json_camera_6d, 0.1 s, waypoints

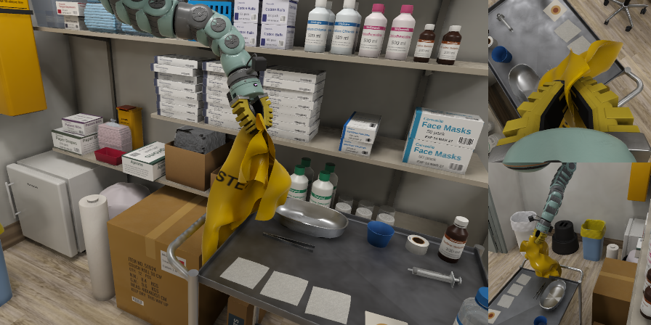R 31 -77 697, 31 94 -13, -81 19 -55, 0. Camera 1348, 6 -92 -39
{"arm": {"position": [0.031, -0.077, 0.697], "rotation": [0.499, -0.277, -0.821, -0.811, 0.185, -0.555], "gripper": 0.000}}

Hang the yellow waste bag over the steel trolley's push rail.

{"arm": {"position": [0.030, -0.076, 0.698], "rotation": [0.502, -0.278, -0.819, -0.808, 0.187, -0.558], "gripper": 0.000}}
